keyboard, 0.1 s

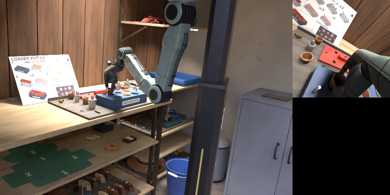R -193 412 1737, 0 100 0, -59 0 81, 26, tips 20 24 149, 20 87 150, 8 52 85, -13 49 76. Base. Camera 528, 2 25 97, 100 -8 0

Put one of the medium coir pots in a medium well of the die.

> d1 f6 x15
